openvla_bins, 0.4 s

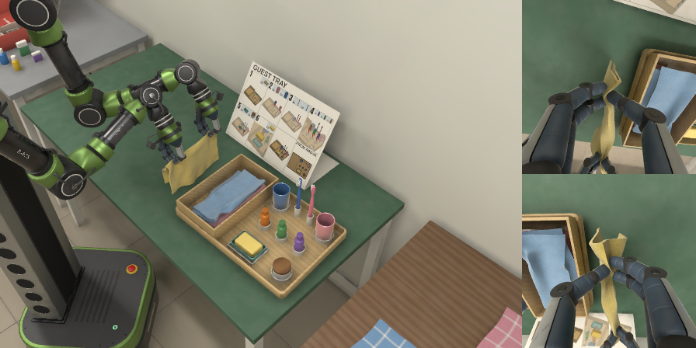R -285 -46 1646, 0 69 72, -78 -45 43, 0, tips 0 -7 142, 12 9 145, -12 12 145. L -180 -142 1737, 0 69 72, 78 45 -43, 0, tips 0 5 142, 12 -11 145, -12 -9 145. Base. Camera 1312, 0 -69 -72

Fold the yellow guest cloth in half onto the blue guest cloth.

128 128 128 128 128 128 0 128 128 128 128 128 128 128 128 128 128 128 128 128 128 128 0 128 128 128 128 128 128 128 128 128 128 128 128
